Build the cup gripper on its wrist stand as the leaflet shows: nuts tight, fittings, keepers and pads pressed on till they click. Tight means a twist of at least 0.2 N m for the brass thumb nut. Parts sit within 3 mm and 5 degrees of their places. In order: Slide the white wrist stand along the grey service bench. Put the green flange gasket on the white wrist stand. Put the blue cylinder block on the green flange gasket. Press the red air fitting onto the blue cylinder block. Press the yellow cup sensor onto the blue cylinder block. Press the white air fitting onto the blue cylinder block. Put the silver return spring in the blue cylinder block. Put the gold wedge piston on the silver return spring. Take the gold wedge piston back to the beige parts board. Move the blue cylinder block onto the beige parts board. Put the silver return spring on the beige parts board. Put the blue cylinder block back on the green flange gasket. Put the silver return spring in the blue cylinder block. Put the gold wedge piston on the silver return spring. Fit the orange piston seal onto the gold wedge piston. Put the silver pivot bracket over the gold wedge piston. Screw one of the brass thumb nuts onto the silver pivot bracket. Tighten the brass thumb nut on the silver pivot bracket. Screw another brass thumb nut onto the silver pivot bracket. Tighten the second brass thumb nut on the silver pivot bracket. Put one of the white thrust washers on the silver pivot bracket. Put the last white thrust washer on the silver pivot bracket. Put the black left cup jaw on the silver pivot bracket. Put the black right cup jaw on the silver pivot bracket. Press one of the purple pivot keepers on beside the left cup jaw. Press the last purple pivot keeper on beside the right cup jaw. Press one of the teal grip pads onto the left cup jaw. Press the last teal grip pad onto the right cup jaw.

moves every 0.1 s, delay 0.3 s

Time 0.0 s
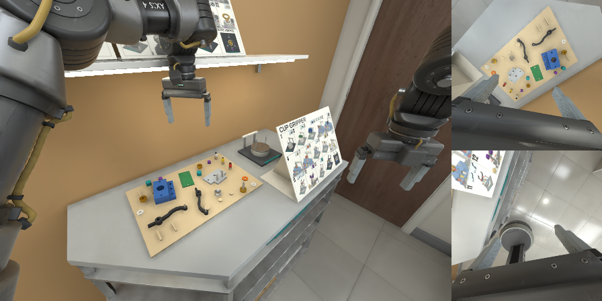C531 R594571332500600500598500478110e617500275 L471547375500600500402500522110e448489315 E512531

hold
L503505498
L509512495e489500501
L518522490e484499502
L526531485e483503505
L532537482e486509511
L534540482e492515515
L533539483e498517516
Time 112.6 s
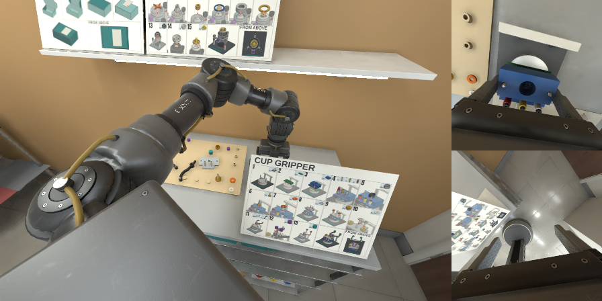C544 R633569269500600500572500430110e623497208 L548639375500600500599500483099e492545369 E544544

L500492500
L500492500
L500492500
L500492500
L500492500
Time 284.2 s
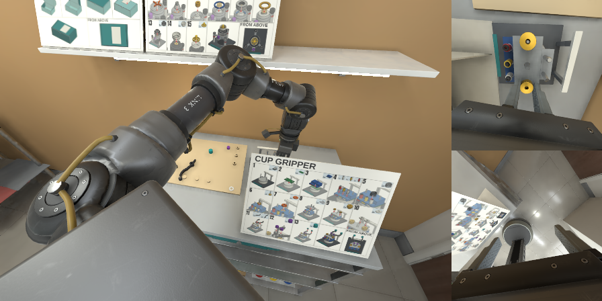C544 R633567269500600500572500430110e623496208 L558632375500600500546500589025e503537363 E544544

L500500499500559500500e500500500
L500500499500558500500e501501500
L500500499500558500500e500500500
L500500499500559500500e500501500
L499500499500559500500e501501500
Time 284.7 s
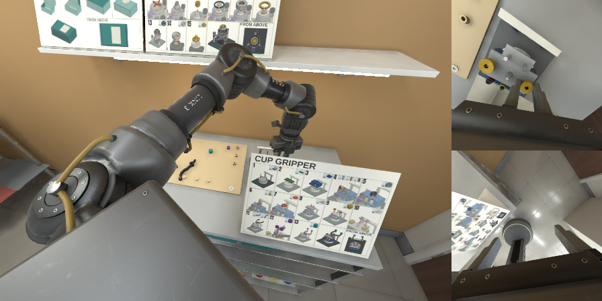C544 R633567269500600500572500430110e623496208 L558632375500600500600500505025e503536362 E544544

L499500499500559500500e499501501
L499500499500559500500e501501500
L499500499500557500500e501502500
L500499500500493500500e500500500
hold
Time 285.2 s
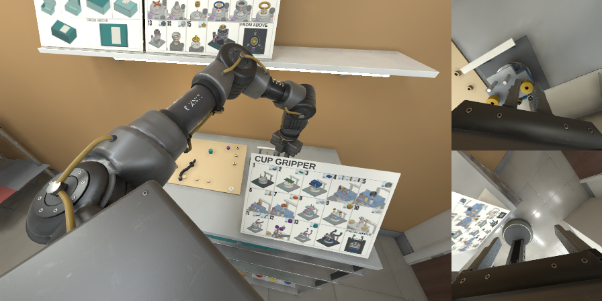C544 R633567269500600500572500430110e623496208 L558633375500600500556500417025e503536362 E544544

hold
hold
hold
L500499500500503500500
L500499500500507500500
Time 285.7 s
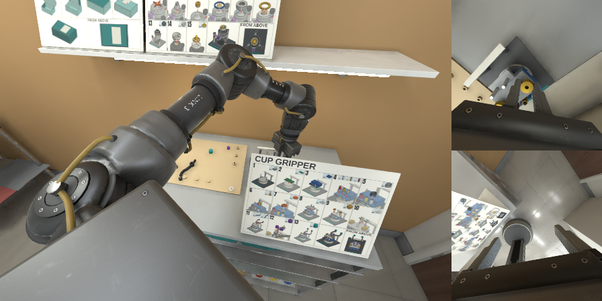C544 R633567269500600500572500430110e623496209 L558633375500600500543500410024e503536362 E544544

L500499500500509500500
L500499500500509500500
L501499500500509500500
L501499500500508500500
L500499500500505499500
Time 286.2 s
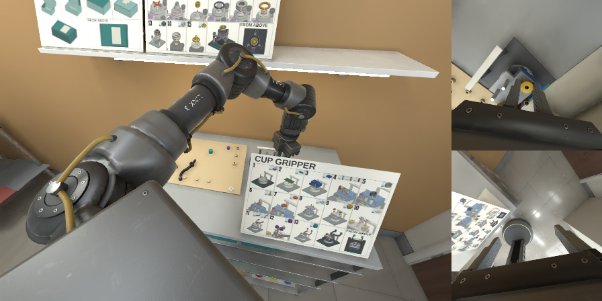C544 R633567269500600500572500430110e623496209 L558633375500600500535500406024e503536362 E544544

hold
L500499500500501500500
hold
hold
L500499500500504500500
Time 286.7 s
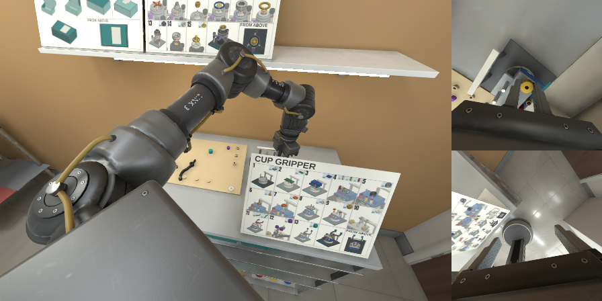C544 R633567269500600500572500430110e623496208 L558633375500600500527500404024e503535362 E544544

L500499500500508500500
L500499500500509500500e499503501
L500499500500509500500
L500499500500510500500
L500499500500510500500e498504502
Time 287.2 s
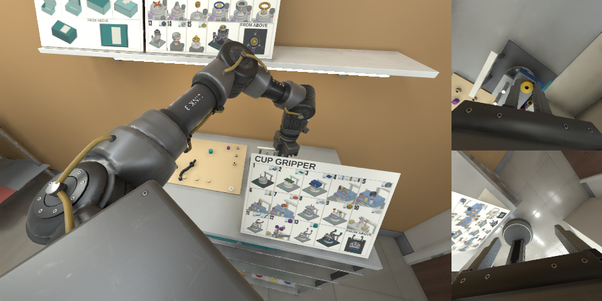C544 R633567269500600500572500430110e623496209 L558633375500600500520500402024e503535362 E544544

L500499500500510500500
L500499500500509500500
L500500500500506499500
hold
hold
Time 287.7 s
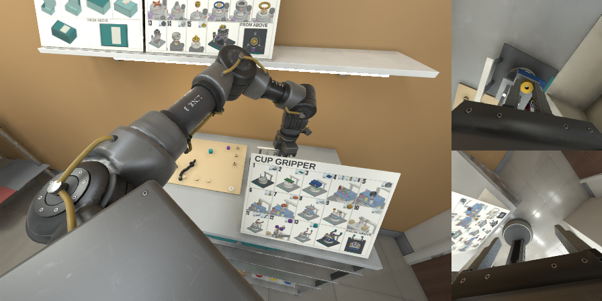C544 R633567269500600500572500430110e623496208 L558633375500600500505500400024e503537363 E544544

hold
L500499500500503500500
L500499500500505500500
L500500500500507500500
L500499500500507500500
hold
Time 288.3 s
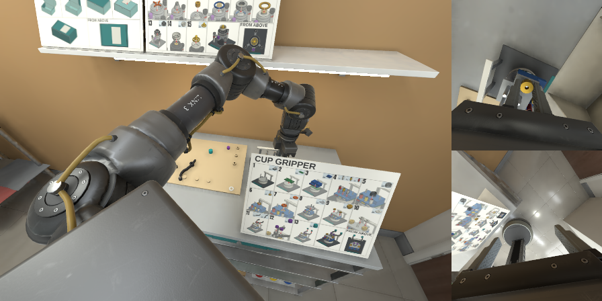C544 R633567269500600500572500430110e623496209 L558633375501600500501500400024e502537363 E544544

hold
hold
L500499500500501500514
L500499500500501500510
hold
hold
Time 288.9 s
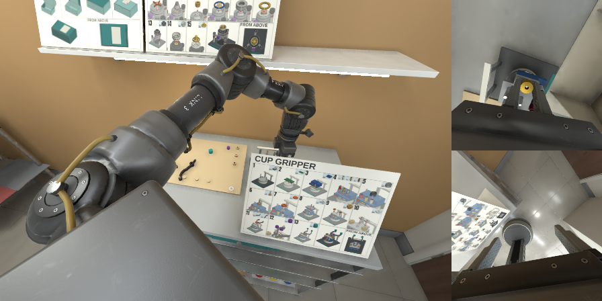C544 R633567269500600500572500430110e623496208 L558633375501600500494500400024e502536363 E544544

hold
hold
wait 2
L498490500
L496481500501500500500
L486478501504499499500
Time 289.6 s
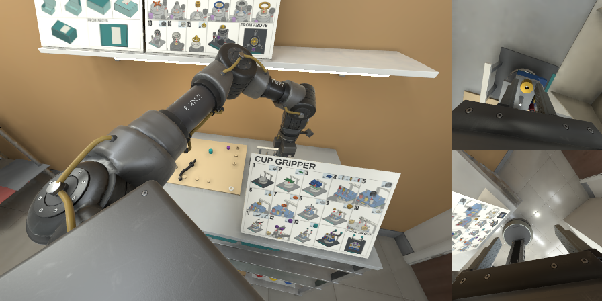C544 R633567269500600500572500430110e623496209 L558632375501600500493500400034e503536363 E544544

L474483502508498497500
L459490504509498496500
L449496505509497495500e447488517
L446503506505496496500
L447510504501496497500
